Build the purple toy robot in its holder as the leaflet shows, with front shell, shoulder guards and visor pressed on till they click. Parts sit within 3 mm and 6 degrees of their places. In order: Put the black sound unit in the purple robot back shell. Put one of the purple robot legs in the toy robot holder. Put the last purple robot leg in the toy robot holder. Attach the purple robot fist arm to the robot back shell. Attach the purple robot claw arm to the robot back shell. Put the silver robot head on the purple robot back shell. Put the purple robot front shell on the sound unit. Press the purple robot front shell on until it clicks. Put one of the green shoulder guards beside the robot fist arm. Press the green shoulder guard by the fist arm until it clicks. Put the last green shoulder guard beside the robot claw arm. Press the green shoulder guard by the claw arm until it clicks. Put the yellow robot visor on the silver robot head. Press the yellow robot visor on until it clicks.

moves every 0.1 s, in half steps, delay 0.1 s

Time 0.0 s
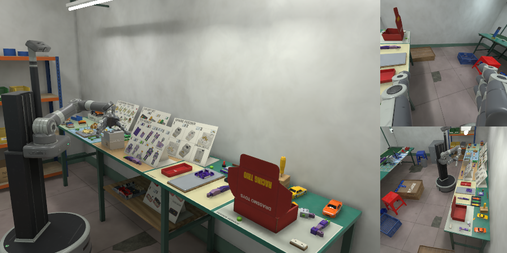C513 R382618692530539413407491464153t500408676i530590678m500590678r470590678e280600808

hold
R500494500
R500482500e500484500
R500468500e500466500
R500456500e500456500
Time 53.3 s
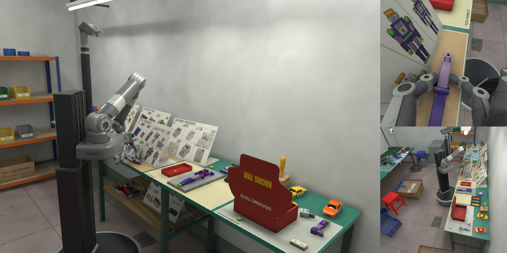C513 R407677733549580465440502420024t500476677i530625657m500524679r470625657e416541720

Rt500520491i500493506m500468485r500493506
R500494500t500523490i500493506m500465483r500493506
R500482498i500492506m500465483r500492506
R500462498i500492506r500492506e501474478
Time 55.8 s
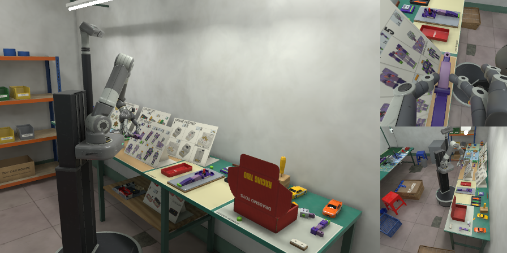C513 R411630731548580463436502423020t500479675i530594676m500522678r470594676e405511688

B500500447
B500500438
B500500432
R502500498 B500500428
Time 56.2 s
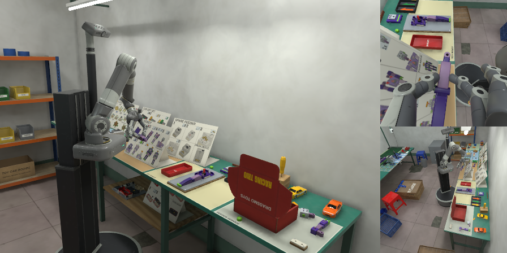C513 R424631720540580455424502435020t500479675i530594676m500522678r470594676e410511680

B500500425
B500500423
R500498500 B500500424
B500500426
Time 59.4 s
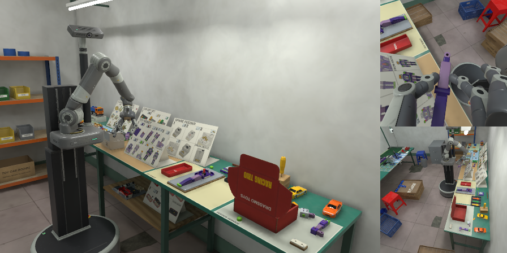C513 R397631734513580441402502482020t500479675i530594676m500522678r470594676e365511703

Rm500464482 B500500547
R498500501 B500500555
B500500563
B500500569
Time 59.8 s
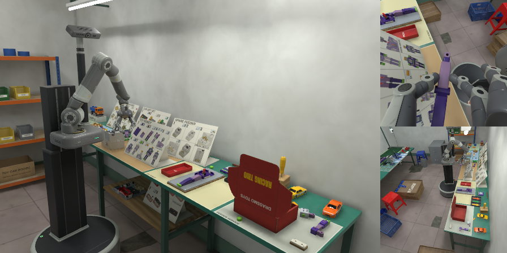C513 R391631748521580444406502467020t500479675i530594676m500522678r470594676e364511712

R499498503500498500500 B500500573
B500500576
B500500577
B500500576
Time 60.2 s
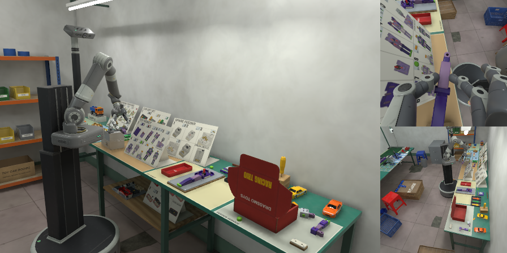C513 R380630766534580450416502446020t500479675i530594676m500522678r470594676e362511724

R499500498 B500500572
B500500568
B500500561
B500500553
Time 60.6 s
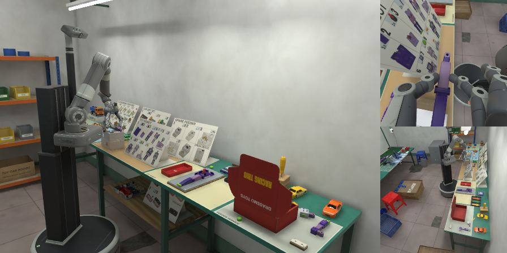C513 R365630781544580459430502429020t500479675i530594676m500522678r470594676e356511736

B500500545
R502500498 B500500535
B500500523
B500500511
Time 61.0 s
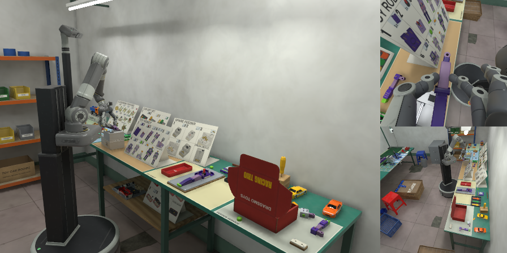C513 R355630787549580465440502420020t500479675i530594676m500522678r470594676e351511743

R502500498500502500500
hold
hold
R500498500 B500500500
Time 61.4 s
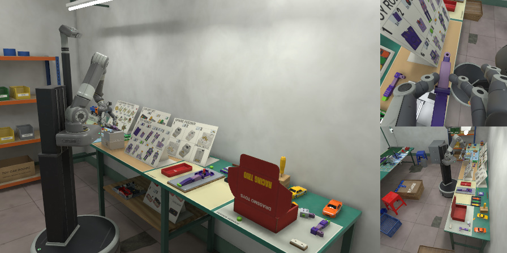C513 R354631788549580465440502420020t500479675i530594676m500522678r470594676e351511744

R500488498500504500500
R500480498500512500500t500521492
R504478494500522500500
R509480488500530500500
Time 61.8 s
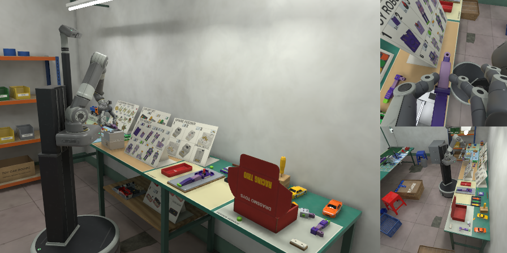C513 R354628787548580463437502423020t500479675i530594676m500522678r470594676e350510743

R511484485500536500500
R513488481500538500500
R515492477500538500500
R515494475500538500500
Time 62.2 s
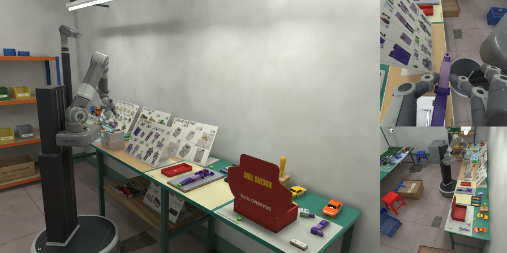C513 R357625783535580451417502445020t500479675i530594676m500522678r470594676e352510741

R517496473498538500500
R520498471498536500500
R520500469500536500500
R522500467500538500500
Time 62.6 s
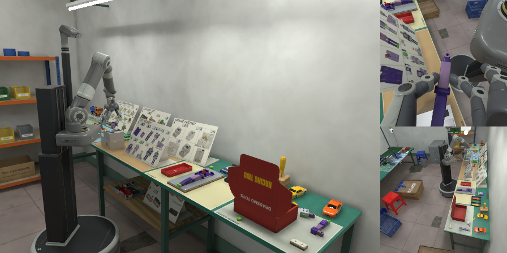C513 R360624777519580443404502471020t500479675i530594676m500522678r470594676e354510739

R522500465500538500500
R524502465500536500500
R526502463500536500500
R526502461500538500500
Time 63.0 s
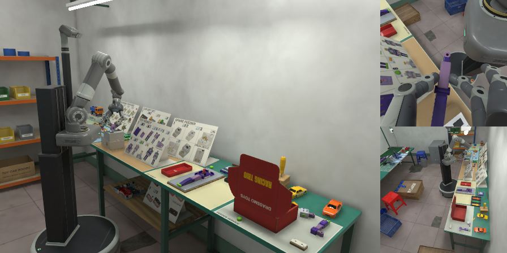C513 R365624769502580440400502499020t500479675i530594676m500522678r470594676e357509734

R528504461500538500500
R530504460500536500500
R530504460500536500500
R532506458500536500500
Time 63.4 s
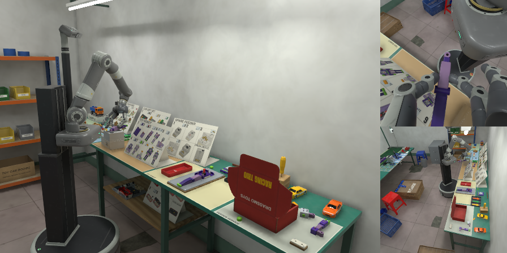C513 R371625761485580442404502528020t500479675i530594676m500522678r470594676e359508728

R534506458500536500500
R534506458500538500500
R536506458500538500500
R538506456500536500500
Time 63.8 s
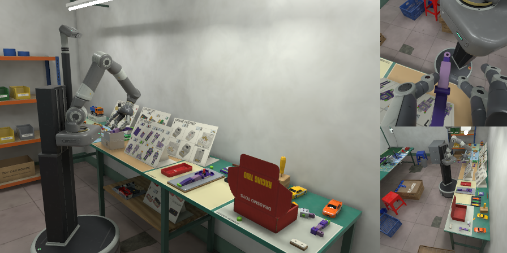C513 R378627751468580449416502554020t500479675i530594676m500522678r470594676e361508722

R538508456500536500500
R538508456500536500500
R542508454498536500500
R542508454500538500500
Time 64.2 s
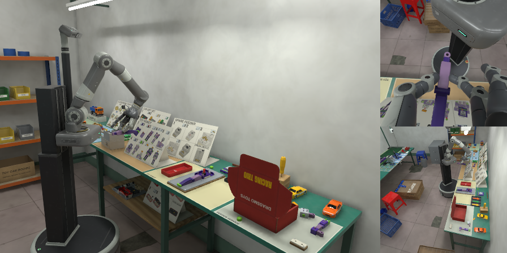C513 R387628742455580459435502576020t500479675i530594676m500522678r470594676e365509716

R542508454500536498500
R544508454500536498500
R544510454500538500500
R546510454500538500500
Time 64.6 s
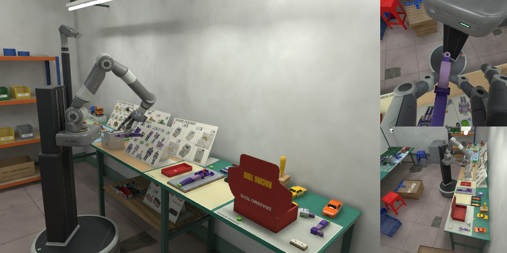C513 R396630732446580474459502591020t500479675i530594676m500522678r470594676e370511710

R549510452500536500500
R548510454500536500500
R550510455500536498500m500463481
R551510453500536498500
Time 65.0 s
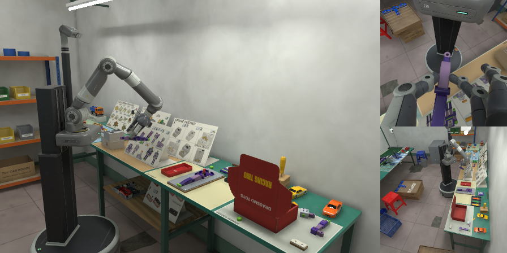C513 R407633722440579491487502599020t500479675i530594676m500522678r470594676e376514704

R550510455500536500500
R552510455500538500500
R552512455500538498500
R552512455500536498500
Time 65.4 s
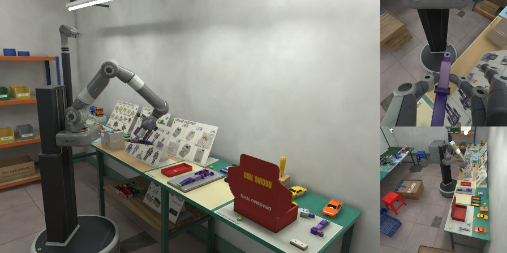C513 R417635714440579506512502599020t500479675i530594676m500522678r470594676e382519696

R554510455500536500500
R554510457500538500500
R554512457500538498500
R554512457500536498500
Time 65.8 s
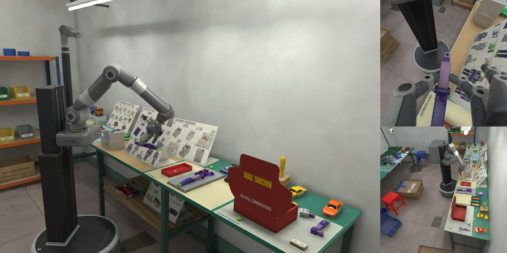C513 R431637703445579525543502590020t500479675i530594676m500522678r470594676e387525689

R556512457500536498500
R558512459500538498500
R556512459500538500500
R556512459500538500500
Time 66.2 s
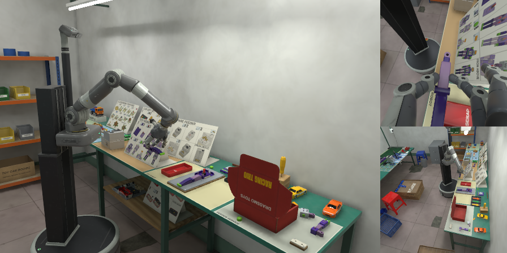C513 R444640694454580539567502574020t500479675i530594676m500522678r470594676e392532682

R558512461500538498500
R558512461500538498500
R556512463500536498500
R558514463500538498500
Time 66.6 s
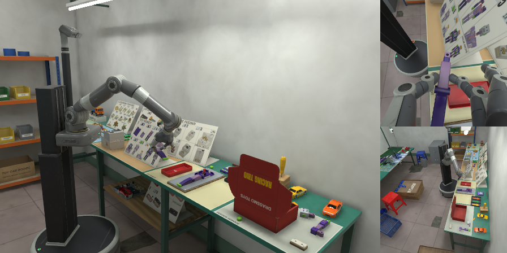C513 R457643686467579551585502552020t500479675i530594676m500522678r470594676e396540675

R558514465498538498500
R558512467498538498500
R556512467500538498500
R556514467500538498500
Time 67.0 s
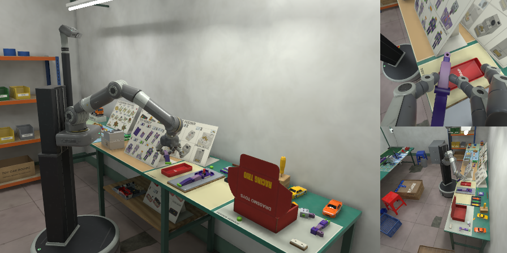C513 R470646678483580558597503526020t500479675i530594676m500522678r470594676e399548671

R556514469500538498500
R554514471500538498500
R551514473500538498500
R551514473498538498500
